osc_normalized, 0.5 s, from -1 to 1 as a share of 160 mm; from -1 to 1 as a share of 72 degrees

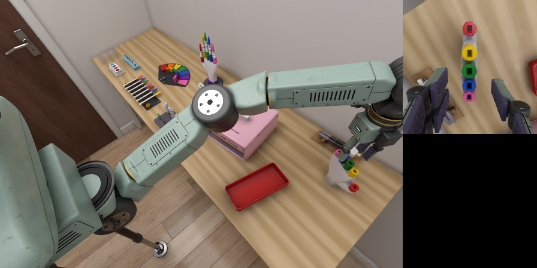R 806 -308 959, 0 0 -100, -88 48 0, 50. Base. Camera 360 -337 1495, 28 55 -79, 78 -61 -15

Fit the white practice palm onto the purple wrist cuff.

[0.014, 0.000, -0.314, 0.001, 0.001, -0.006, 0.34, 0.000, 0.000, 0.000]
